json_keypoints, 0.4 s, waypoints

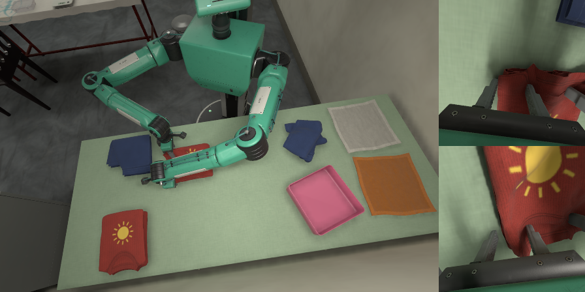R 501 -128 21, 12 6 -99, 87 47 13, 53. L 629 -56 19, -13 -7 -99, -88 -46 14, 52. Base. Camera 759 293 947, -36 -20 -91, -35 93 -6
{"right": {"points": [486.6, -135.1, 139.9, 469.4, -145.4, 16.1, 532.8, -111.0, 25.9]}, "left": {"points": [644.4, -47.8, 137.9, 597.9, -72.3, 24.2, 660.5, -39.1, 14.0]}, "base": [0.0, 0.0, 0.000]}

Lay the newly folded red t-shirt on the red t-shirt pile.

{"right": {"points": [487.3, -134.1, 133.8, 470.2, -144.3, 10.0, 533.5, -109.9, 19.7]}, "left": {"points": [643.7, -47.9, 132.9, 597.1, -72.4, 19.2, 659.8, -39.2, 9.0]}, "base": [0.0, -0.2, 0.000]}
